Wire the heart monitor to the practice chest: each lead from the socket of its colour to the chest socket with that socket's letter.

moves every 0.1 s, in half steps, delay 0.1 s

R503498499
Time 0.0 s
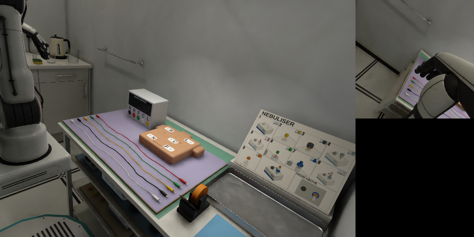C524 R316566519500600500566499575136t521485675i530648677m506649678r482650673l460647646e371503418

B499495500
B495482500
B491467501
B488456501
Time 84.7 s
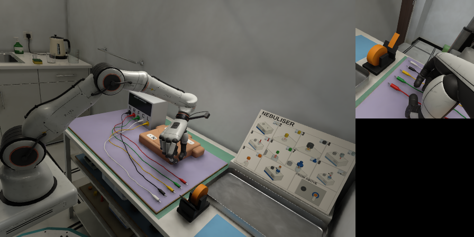C524 R523643439518595475440490421008t524546655i525588656m509561605r486557594l470556584e442556433

R528532464496516498500
R511530483498510499500
R502516496
hold
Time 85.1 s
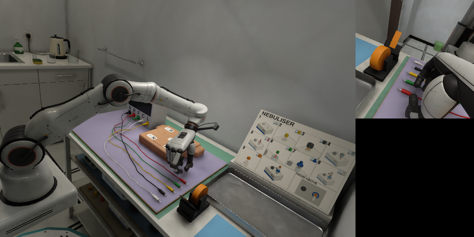C524 R528650432514595471431489429008t524546655i525588656m509561605r486557594l470556584e451565431

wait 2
R498498499
hold
R496498500
hold
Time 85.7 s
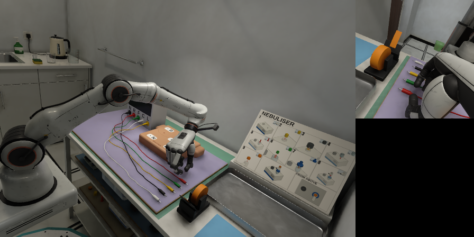C524 R528650432515595471431489429008t524546655i525588656m509561605r486557594l470556584e451565431

hold
hold
R500506489
R500514478
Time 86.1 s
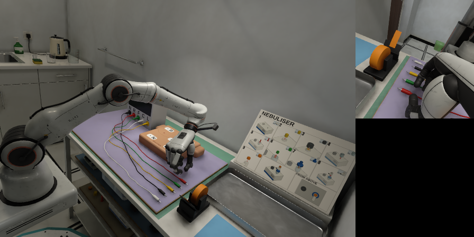C524 R528650432515595471431489428008t524546655i525588656m509561605r486557594l470556584e451565431

R499518476
R499520482
R499520491
R500518496
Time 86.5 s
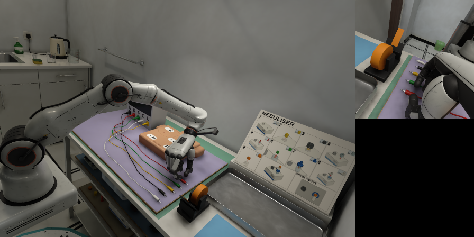C524 R529654428515595471431489428008t524546655i525588656m509561605r486557594l470556584e451565429

R498514499
R498512499
R498510499
R498506499
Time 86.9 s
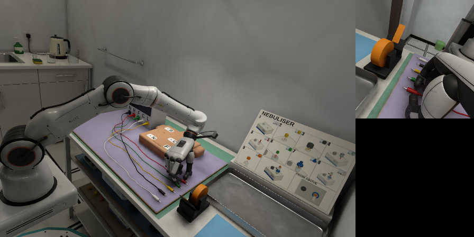C524 R529658428515595471431489429008t524546655i525588656m509561605r486557594l470556584e452566430

R498504499
hold
hold
R496504498i500500501
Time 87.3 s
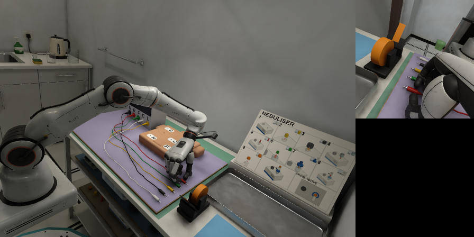C524 R529658428515595471431489428007t525546654i525588656m509561605r486557594l470556584e452566430

R496508498
hold
hold
Rt499499502
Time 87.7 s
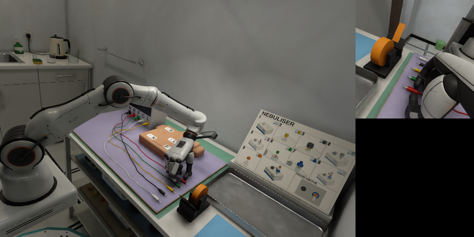C524 R529658428515595471431489428007t525546654i525587656m509561605r486557594l470556584e452566430

Rt499504501i500495500
hold
Ri500495500
Rt499503500i500495500
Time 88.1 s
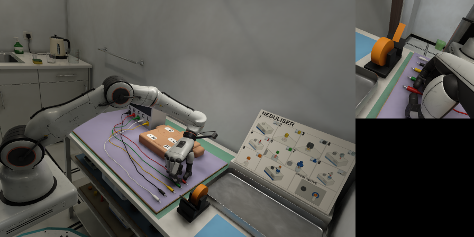C524 R529658428515595471431489428003t525548655i525584657m509561605r486557594l470556584e452566430

Rt499503500
Rt499504500i500495500
Rt500504500i500501500
R499508497t500504500
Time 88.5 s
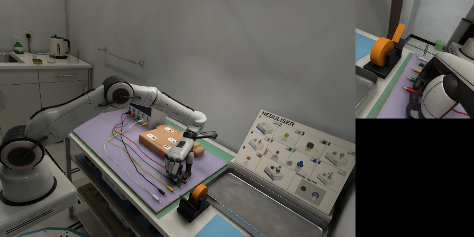C524 R528658428515595471431489429000t525551655i526579656m509561605r486557594l470556584e452566430

Rt500500499i500499500
Rt500501499i500497500m500500498r500500498l500500498
Rt500501499i501496499m500499495r500500496l500500496
Rt500502499r500500496l501500496
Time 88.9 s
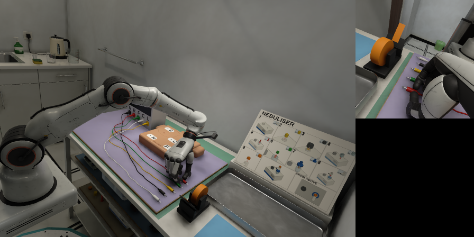C524 R528658428515595471431489429000t525552654i526579656m509561604r486557593l470556583e452567430

Rt500503499m500500495r500500496l501501496
Rm500500495r500500496l501501496
Rr500501496
Rm500500496r500501496l500501497
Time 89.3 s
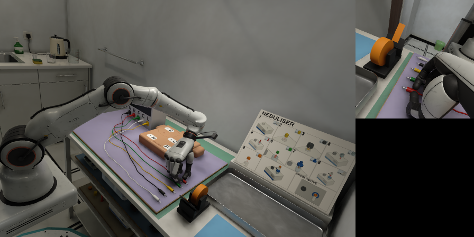C524 R528658428515594471431489429000t525552654i527578656m509561597r486557587l470557578e452567430

Rm500501496r500501496l500501497
R499502497
R499494497m500501497r499501498l500501498
R500482496503500499500m500501498r499502498
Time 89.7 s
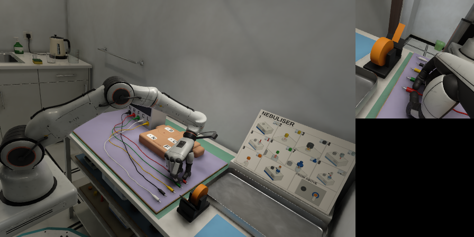C524 R528658428514595471431488429000t525552654i527579656m509562593r486558583l470558575e452567430

R499468497503502497500t500502499i500497499m500501499
R497454501508506497500t500501500i500498500m500500502r500501501l501499501
R498444504516514498500m500500503r500500502l501499502
R499438508522520498500m500500504r500499503l501499503
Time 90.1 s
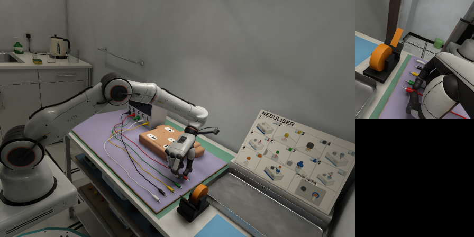C524 R528651428515596475428493431000t525552654i526579657m509563593r486559583l469558575e451563428

R496440516527522498500t500502499i500497499m500500503
R492440525529522497500
R491444533530522495500
R490452541529524497500
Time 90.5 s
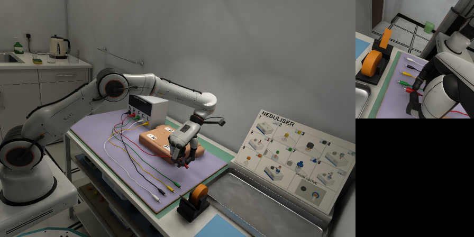C524 R527638434515599492418507443000t524552655i526578657m509562596r486559585l470557577e449558423

R487458547529524497500t501503499i501497498
R486468550529522497500t501504499i501496498m500500499r500501499l500500499
R484472554529522497500m500500497r500501498
R485478559529524497500r500501497l500501498
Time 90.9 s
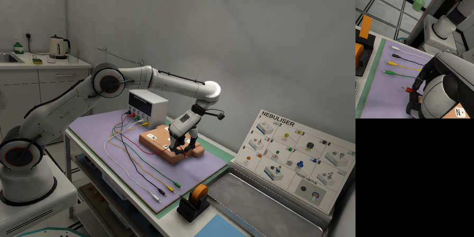C524 R525630445518598510410520462000t525552655i526578657m509562595r486559585l469557576e446554419

R484482560532524496500m500501497
R484488560532522496500
R482490560532522496500
R482492560532522496500
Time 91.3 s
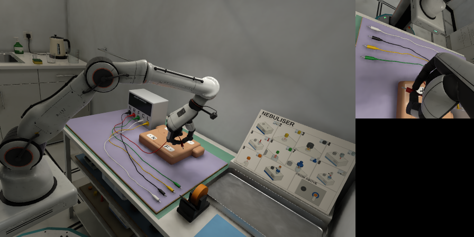C524 R523627460523593527406529484000t525552655i526578657m509563592r486560582l469558575e442549417

R482492560532524496500
R484492560530524495500
R484494560530522495500
R482494560532522496500
